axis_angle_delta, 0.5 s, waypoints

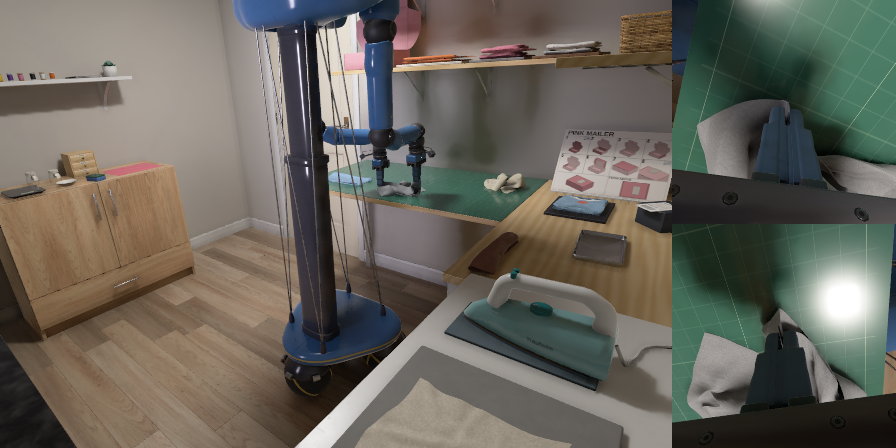R 410 -186 887, 6 0 -100, -100 0 -6, 2. L 393 9 851, 1 0 -100, 97 25 0, 2. Base. Camera -1202 -1094 1380, 70 62 -36, 65 -76 -6

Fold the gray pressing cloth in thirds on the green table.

right position: -0.2 0.1 2.2; rotation: -0.09 0.99 -0.09 0.1; gripper: 0.5
left position: 1.5 1.8 5.5; rotation: 0.03 -0.19 -0.98 13.1; gripper: 0.5
base: 0.0 0.0 0.0
